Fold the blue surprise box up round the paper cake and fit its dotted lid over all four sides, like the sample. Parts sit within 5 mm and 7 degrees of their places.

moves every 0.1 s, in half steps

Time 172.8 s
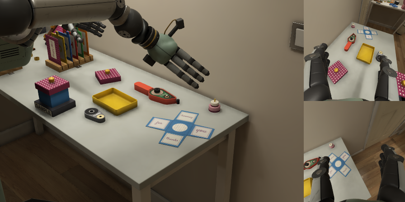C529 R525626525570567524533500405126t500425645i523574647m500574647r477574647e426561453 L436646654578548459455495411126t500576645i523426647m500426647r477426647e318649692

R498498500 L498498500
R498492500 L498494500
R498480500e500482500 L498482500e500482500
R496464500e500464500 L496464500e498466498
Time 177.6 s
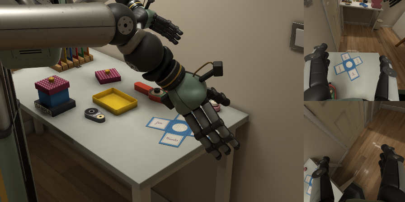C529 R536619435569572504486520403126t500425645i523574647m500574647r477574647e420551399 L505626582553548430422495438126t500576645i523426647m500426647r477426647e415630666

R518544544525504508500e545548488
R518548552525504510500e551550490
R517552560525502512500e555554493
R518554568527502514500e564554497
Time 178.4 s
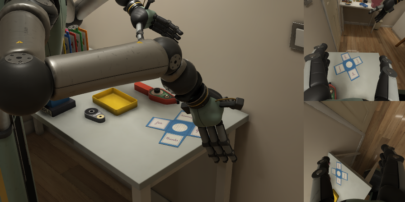C529 R544641464554579530475549417126t500425645i523574647m500574647r477574647e447574398 L505626582553548430422495438126t500576645i523426647m500426647r477426647e415630666

R505554607522498522500e586548529
R500550612518496522500e589544538
R492548616516494523500e589538544
R488546621514494525500e592538554
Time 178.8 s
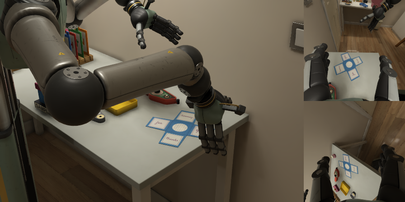C529 R545654489539581544467556424126t500425645i523574647m500574647r477574647e466584406 L505626582553548430422495438126t500576645i523426647m500426647r477426647e415630666

R484544619510494527500e593530562
R478542619506494525500e589526568
R472538614502492522500e586518576
R466536612498492524500e581516581
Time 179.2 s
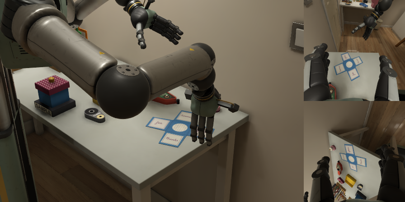C529 R540665518518585549460552425126t500425645i523574647m500574647r477574647e485590420 L505626582553548430422495438126t500576645i523426647m500426647r477426647e415630666

R465532607494492522500e579508589
R460532597490492519500e572500592
R458530591489492517500e566492596
R459528581487494515500e558488597
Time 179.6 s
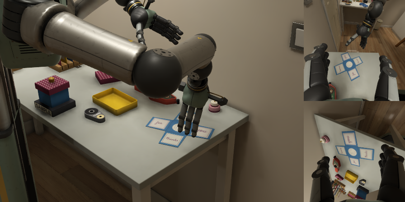C529 R532672539502590543457540419126t500425645i523574647m500574647r477574647e501590440 L505626582553548430422495438126t500576645i523426647m500426647r477426647e415630666

R462526573485494511500e550488599
R463524563483494509500e542484598
R465522553481494506500e536478599
R468520547480494502500e528476597
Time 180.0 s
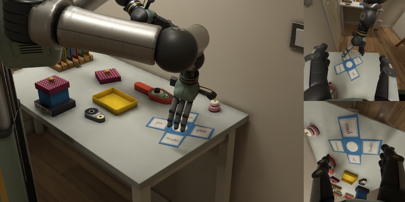C529 R524678553495595531459526413126t500425645i523574647m500574647r477574647e511586461 L505626582553548430422495438126t500576645i523426647m500426647r477426647e415630666

R473518540480496500500e522476598
R477514532480498498500e514476592
R482512527480498496500e509474587
R486510521480498494500e503472583
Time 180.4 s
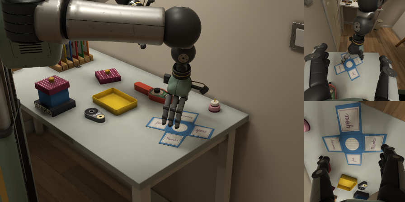C529 R520682560496599515461512409126t500425645i523574647m500574647r477574647e514581481 L505627582553547430422495438126t500576645i523426647m500426647r477426647e415630666

R491508517483500492500e500478576
R495506516483500491500e494480570
R495506514485500491500e492478570
R499502512487500491500e491482561
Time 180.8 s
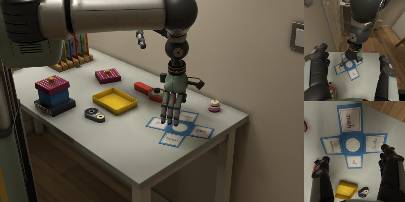C529 R520683564502600503461503408126t500425645i523574647m500574647r477574647e514575497 L505626582553547430422495438126t500576645i523426647m500426647r477426647e415630666

R499500508489500491500e492486551
R501498506489500491500e490488547
R502498504491500491500
R502498504493500493500e491492533
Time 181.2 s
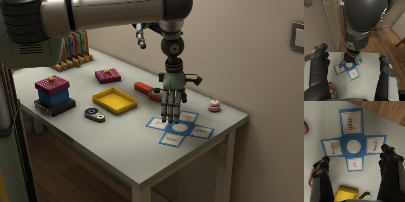C529 R521683565508600495461498408126t500425645i523574647m500574647r477574647e512573506 L505627582553547430422495438126t500576645i523426647m500426647r477426647e415630666

R502496502495500494500
R500498502497500494500e492490523
hold
hold
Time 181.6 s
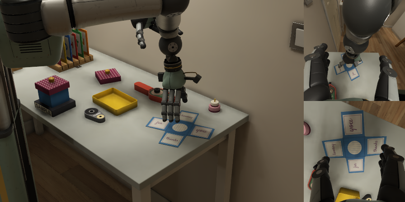C529 R521683566511599492461497408126t500425645i523574647m500574647r477574647e510571511 L505626582553547430422495438126t500576645i523426647m500426647r477426647e415630666

hold
hold
R498498498
R498496498
R496496496
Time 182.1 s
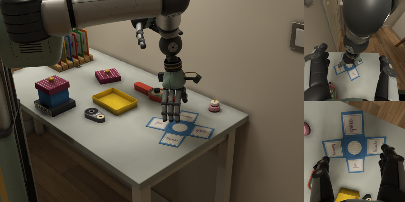C529 R521683566511599492461497408126t500425645i523574647m500574647r477574647e510571511 L505626582553547430422495438126t500576645i523426647m500426647r477426647e415630666

hold
hold
hold
hold
R498498498498500500500
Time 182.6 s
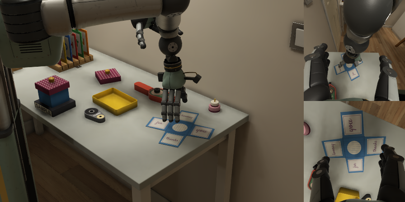C529 R521683566511599492461497408126t500425645i523574647m500574647r477574647e510570511 L505626582553547430422495438126t500576645i523426647m500426647r477426647e415630666

hold
R500498498
hold
hold
hold
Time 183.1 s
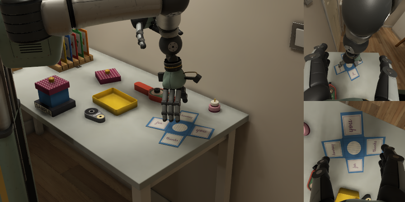C529 R521683565511599491461496408126t500425645i523574647m500574647r477574647e510570511 L505626582553547430422495438126t500576645i523426647m500426647r477426647e415630666

L505508514512500495500
L511520533527502492500
R498498498 L516528554543504488500e513448541
L518532568555504485500e512428553
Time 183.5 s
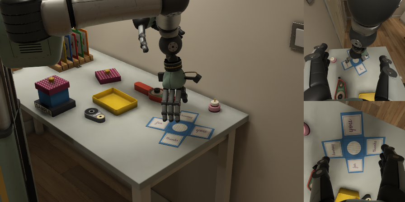C529 R521683565511599492461496408126t500425645i523574647m500574647r477574647e510570511 L507630587554554436421507439126t500576645i523426647m500426647r477426647e416624671

L518530576560508483500e512428545
L516524574559512485500e513428539
L514522567559516485500e517434532
L511520559557520487500e518440526
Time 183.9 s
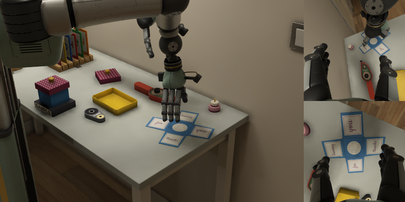C529 R521683565511599492461496408126t500425645i523574647m500574647r477574647e510570511 L512638606559572463420545460126t500576645i523426647m500426647r477426647e419608680

L508520549555526491500e521458518
L505522537553532492500e523470510
L499526512547538494500e528482502
L495530490540544497500e532488501
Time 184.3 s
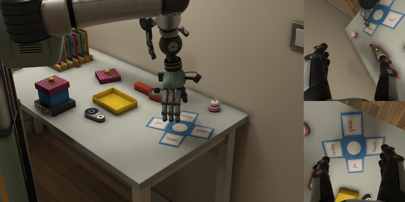C529 R521683565511599491461496408126t500425645i523574647m500574647r477574647e510570511 L513643615557579478419559501126t500576645i523426647m500426647r477426647e423600682

L491536465534550499500e541500493
L485538443528554500500e547512488
L477538420520558502500e552518482
L470536407514560503500e554518478
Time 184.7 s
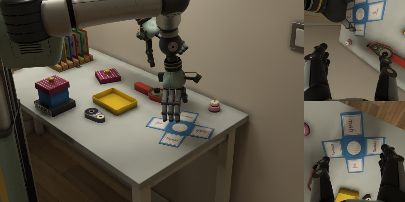C529 R521683565511599491461496408126t500425645i523574647m500574647r477574647e510570511 L510652603548584474430555546126t500576645i523426647m500426647r477426647e433602680

L462534402510558505500e558516475
L456532400508558505500e562514473
R500494504502502500500 L439532390505564506500e563516469
L413538372507574509500i500496499e576520458
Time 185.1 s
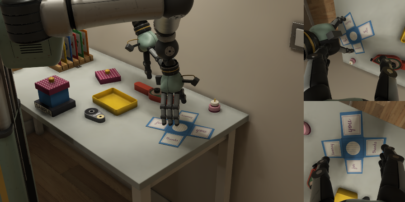C529 R520684562515599498463504407126t500425645i523574647m500574647r477574647e512570504 L503658585533586462453550572126t500576645i523433649m500431648r477426647e444603676

L412538382509574507500i500491497e584512455
R495502494492500501500 L504502504502502502500i500498499m500493497
R496500500496502498500 L503500506m500492497
R499502494 Li500501500m500495498
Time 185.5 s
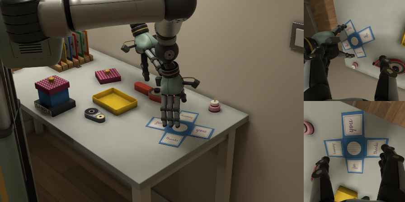C529 R521684563516599504464510407126t500424645i523574647m500574647r477574647e513570500 L501658583532585459455552572126t500576645i523426646m500428647r477426647e442603676

Lm500498499
hold
L484496501502502500500m500495499
L451496512502506500500m500494498
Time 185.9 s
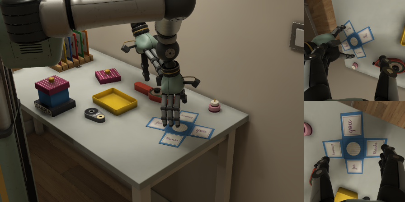C529 R521684563515599501463507407126t500424645i523574647m500574647r477574647e513570502 L501659583531586460455551574126t500576645i523426646m500430648r477426647e443603676

L438496519502508500500
L457498512502506500500m500501500
L478500502502506500500
L486502497
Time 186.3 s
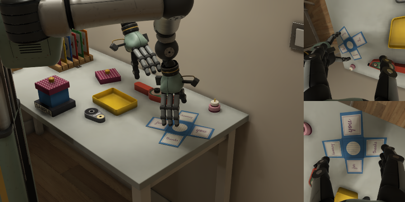C529 R520684563515599500462505408126t500424645i523574647m500574647r477574647e512570503 L490658587529587459460550577126t500576645i523426646m500425646r477426647e435599680

L486502497500504502500
L484500497502506502500
L485498491502508500500e499542486
L485498491500508500500e487594465
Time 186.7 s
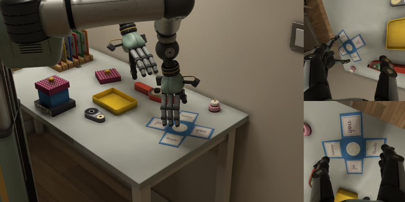C529 R521684563515599499462505408126t500424645i523574647m500574647r477574647e512571503 L488659586527587459463549579126t500576645i523426646m500426646r477426647e434603679

L482504496502506502500e479602460
L475512486504514502500e499558470
L471514467506526503500e528518482
L474516456506532503500e554498484
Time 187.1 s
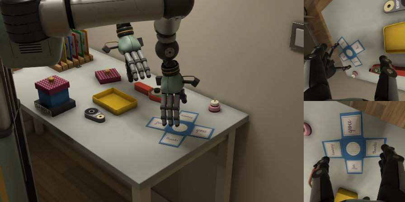C529 R521684563515599499462505408126t500424645i523574647m500574647r477574647e512570504 L482661582520588457472547584126t500576645i523426646m500426646r477426647e434616673

L476518448506534504500e564496481
L477518446506534504500e568496476
L476518448506534504500e569496470
L475518446506534504500e571496466
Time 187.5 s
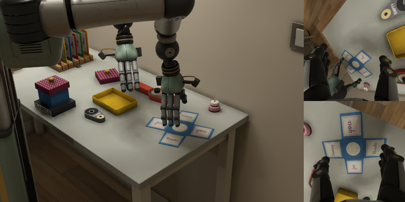C529 R521684563515599499462505408126t500424645i523574647m500574647r477574647e512570504 L478665573508590457491543590126t500576645i523426646m500426646r477426647e449615667

L477516446504534504500e570496460
L477518446504534504500e568494456
L478516452504530504500e562490459
L488508473504516502500e536490475
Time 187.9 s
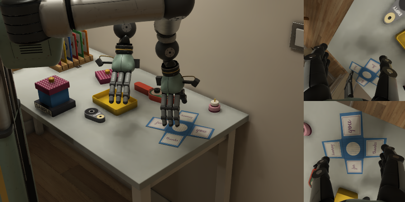C529 R521684563515599499462505408126t500424645i523574647m500574647r477574647e512571504 L472669560493592461516540590126t500576645i523426646m500426646r477426647e464614658

hold
hold
hold
hold
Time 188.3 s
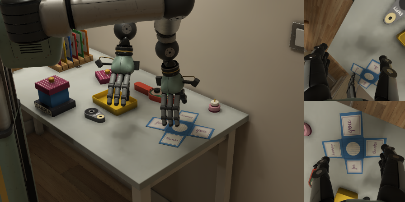C529 R521684563515599499462505408126t500424645i523574647m500574647r477574647e512570504 L471670560492592461517539590126t500576645i523426646m500426646r477426647e465614657

hold
hold
hold
L496498496
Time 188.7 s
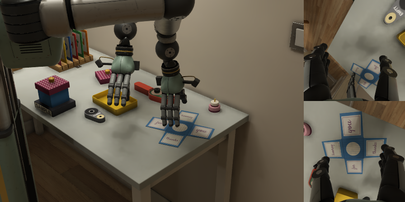C529 R521684563515599499462505408126t500424645i523574647m500574647r477574647e512570504 L471670560492592461517539590126t500576645i523426646m500426646r477426647e465614657

hold
hold
R502520502496500502500 L498498498
R508542505492502503500
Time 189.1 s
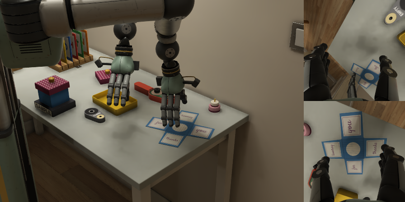C529 R521686563515599498462504408126t500424645i523574647m500574647r477574647e512572505 L471670559492592461517539590126t500576645i523426646m500426646r477426647e465614657

R509552507492504505500
R509548509492502503500e487552533
R504540504494500501500e489548517
R500528498e494536505
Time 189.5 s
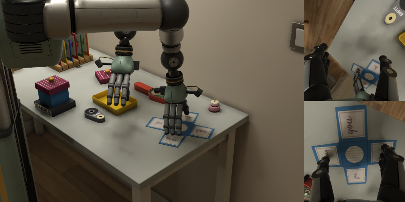C529 R523697565511599492461497408126t500424645i523574647m500574647r477574647e509582512 L471670559492592461517539590126t500576645i523426646m500426646r477426647e465614657

R498518496
R498510498
hold
hold
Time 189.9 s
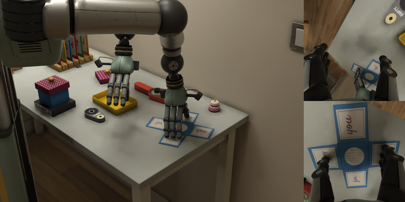C529 R523699564512599492461497408126t500424645i523574647m500574647r477575646e509584512 L471670559492592461517539590126t500576645i523426646m500426646r477426647e465613657

R484504499
R470506499500498500500
R452506500500488502500
R442504499500482500500
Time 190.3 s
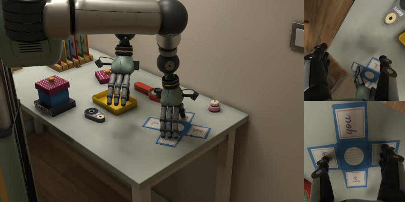C529 R518699565512599492464497407126t500423644i523574647m500574647r477575646e509584512 L471670559492592461517539590126t500576645i523426646m500426646r477426647e465613657

R446504499500484500500r500498501
R460504499
R474504498t500502501
R488502497
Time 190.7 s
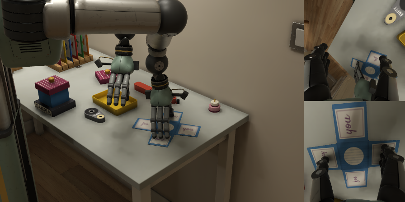C529 R511699565513599493471497404126t500423644i523574647m500574647r477575646e509584512 L471670559492592461517539590126t500576645i523426646m500426646r477426647e465613657

R494486496500498502500
R497470494498496502500r500498501
R505466488494490505500r500499500
R512472481489482509500t500501500r500501500
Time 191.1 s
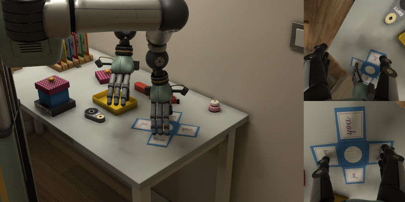C529 R510695564511599492473495404126t500425645i523574647m500574647r477573647e510581512 L471670559492592461517539590126t500576645i523426646m500426646r477426647e465613657

R514480477487478513500t500499500
R514484475487478513500t500499500
R507490485491486509500 Le513476509
R503496494 L498498496e525450516
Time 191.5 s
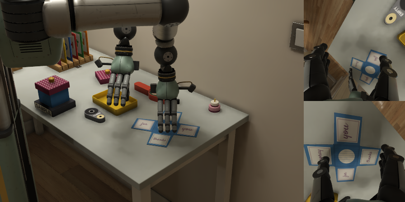C529 R513691560504599484489485402126t500424645i523574647m500574647r477574647e510577512 L471670559492592461517540590126t500576645i523426646m500426646r477426647e466611657

Le525440514
Le523438512
Le521438510
Le522438506
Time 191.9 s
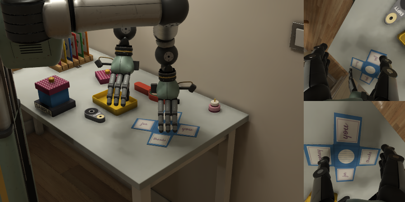C529 R513691560503599484490484402126t500424645i523574647m500574647r477574647e510578512 L471670559492592462517539590126t500576645i523426646m500426646r477426647e472598659

L500498498e522436502
Le522436496
Le520436496
R498498498 L498498496498500500500e517440491
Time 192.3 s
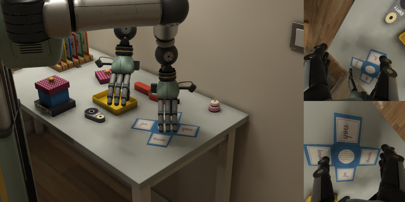C529 R513691560503599484489484402126t500424645i523574647m500574647r477574647e510578513 L471670559492592462517539590126t500576645i523426646m500426646r477426647e477584658

Le519434488
Re499496508 Le522434480
Le520434474
R498498498500498500500 Le518434471
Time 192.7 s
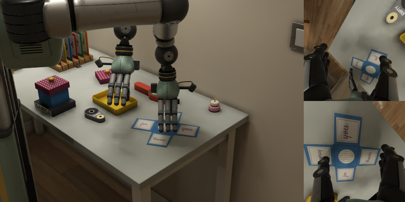C529 R513691560503599483489484402126t500424645i523574647m500574647r477574647e509576513 L471670559492592461517540590126t500576645i523426646m500426646r477426647e481569654

L498498498e519432463
R498498498 Le518434459
L498498496e516438457
Le514442451
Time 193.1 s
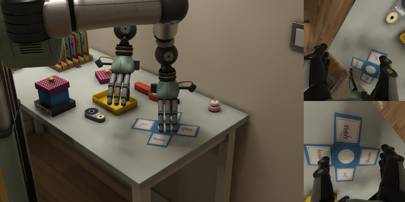C529 R513691560503599483490484402126t500424645i523574647m500574647r477574647e509577513 L471670559492592461517540590126t500576645i523426646m500426646r477426647e485555645

Le513442445
Le513442441
R503494490496494504500 L508520495
R510490481489484509500 L527552488e517566508
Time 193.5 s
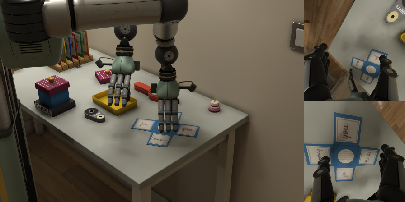C529 R513691559503598483491483402126t500424645i523574647m500574647r477574647e509576514 L471670559492592461517539590126t500576645i523426646m500426646r477426647e488546634

R516488477485476513500 L535572487
R518484477483474515500 L533566489498500498500e519568492
R512488481489482511500 L517534491e511528489
R503494488496492506500 Le505504492
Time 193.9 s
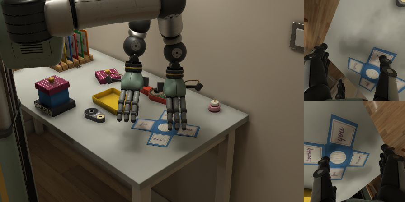C529 R517688555496596472510473404126t500424645i523574647m500574647r477574647e508574517 L478684556492591460517540590126t500576645i523426646m500426646r477426647e492560634

hold
hold
hold
hold
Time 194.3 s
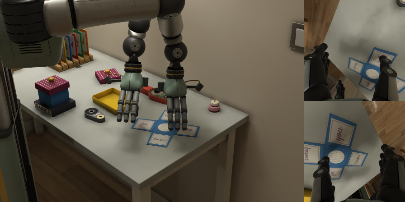C529 R517688554496596472511472405126t500424645i523574647m500574647r477574647e507574518 L478684556493592460517540590126t500576645i523426646m500426646r477426647e492559633

hold
L500498500
hold
L498500500
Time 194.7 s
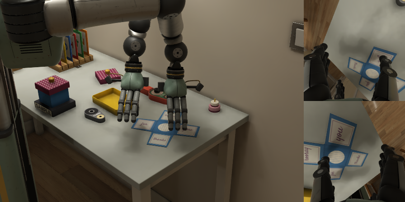C529 R517688554496596472511472405126t500424645i523574647m500574647r477574647e507574518 L479684556493592460517540590126t500576645i523426646m500426646r477426647e492559634

hold
hold
R507492489494488505500
R514486479485478511500 L498500498
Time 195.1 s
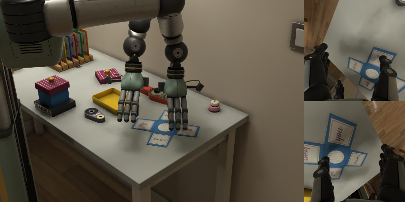C529 R518687553495595470515471406126t500424645i523574647m500574647r477574647e507574519 L478684557493592460517540590126t500576645i523426646m500426646r477426647e492559634

R516482475483474515500 L500514498500502502500e499526512
R514482477485476513500 L504528500e496548524
R509490485491486507500 L504532500e494554526
L502528498e494548518
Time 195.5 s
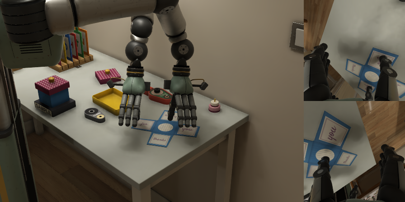C529 R521684549493591460532464412126t500424645i523574647m500574647r477574647e504573525 L479688557491591460518541590126t500576645i523426646m500426646r477426647e491567637

R498498496 L500520496e495540516
R498498498500500500500 L498512496e495528514
hold
R496500498 L498504500
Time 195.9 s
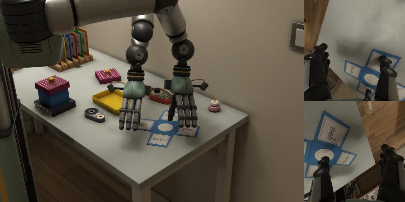C529 R521684549492591459533463413126t500424645i523574647m500574647r477574647e504573525 L480692556492592461518540590126t500576645i523426646m500426646r477426647e490573640

hold
hold
hold
R508518495
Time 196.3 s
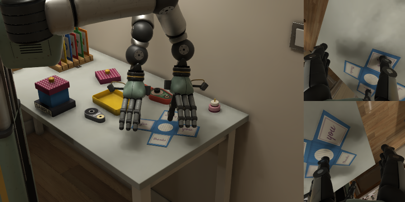C529 R521684549492591459533463413126t500424645i523574647m500574647r477574647e504573525 L480692556492592461518540590126t500575645i523426646m500426646r477426647e490573640

R517536493
R513538493
R505530492 L494502499
R503524486 L471496506e483520533
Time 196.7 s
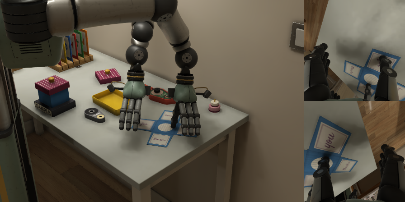C529 R524691548492591459533463413126t500424645i523574647m500574647r477574647e503579526 L480692556492592461518539590126t500575645i523426646m500426646r477426647e490573640

R502524482 L451492512e469534554
R501524486t500502500e496530502 L461500511e474538542
R499520490492502497500t500504501e491532511 L486512505e484530521
R493518493t500506502e486530519 L514510495e493526509
